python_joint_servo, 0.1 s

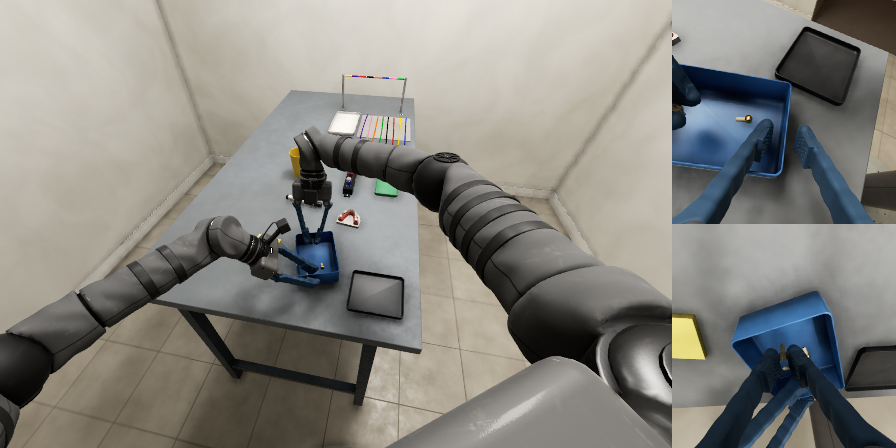R joints 79 22 -89 52 -115 114 17, 605 -173 65, -32 17 -93, -44 -90 -1, 9. L joints 63 16 -82 78 -95 64 -75, 501 -134 43, -19 -70 -69, -97 26 0, 26. Camera 96 -32 630, 66 -28 -70, -39 -92 0
right.servo_j([1.383, 0.389, -1.555, 0.900, -2.015, 1.989, 0.296])
right.gripper.move(0.009)
left.servo_j([1.104, 0.288, -1.428, 1.369, -1.656, 1.118, -1.309])
left.gripper.move(0.026)

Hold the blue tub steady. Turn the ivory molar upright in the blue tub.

right.servo_j([1.339, 0.425, -1.502, 0.872, -1.954, 2.017, 0.397])
